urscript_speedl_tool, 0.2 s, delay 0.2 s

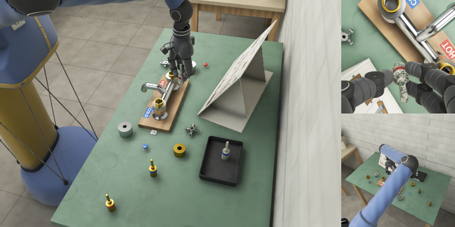R 19 726 907, 0 100 1, -48 -1 88, 12, tips 0 -17 175, 15 19 178, -15 16 177. Base. Camera 894, -3 72 69, 100 3 0

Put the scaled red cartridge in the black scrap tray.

speedl(in_tool([0.031, -0.230, 0.017, 0.00, 0.00, 0.00]), a=5)
rq_move(255)
set_thumb([0.000, -0.010, 0.006])
set_index([0.000, 0.009, 0.001])
set_middle([0.000, 0.009, 0.005])
set_base([0.000, 0.000, 0.00])
